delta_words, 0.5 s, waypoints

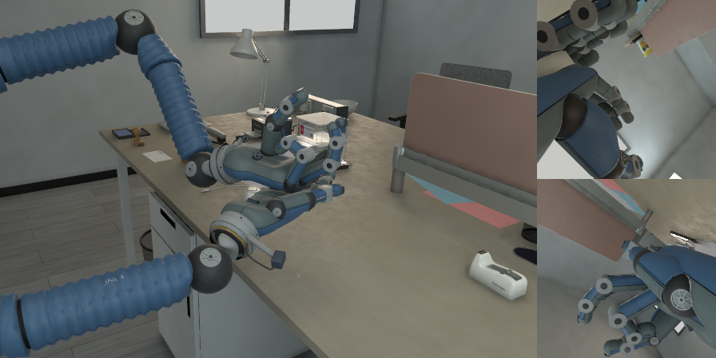R 71 272 898, 28 -86 43, 43 51 74, 46, tips 92 165 119, 46 229 154, 8 246 161, -31 231 154. L 96 222 892, 42 -85 -31, -74 -52 43, 64, tips 26 -30 198, 42 -120 200, 11 -120 200, -18 -65 107. Camera 625, 1 37 93, 100 -2 0

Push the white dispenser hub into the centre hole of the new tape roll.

R right 8 up 18 away 4 tipaway 4 cw 1 tipleft 1 close 3t500500500i500500500m500493507r501496505 L left 4 down 28 away 1 tipnear 3 ccw 1 tipright 2t500500500i500501500m500500500r500500500
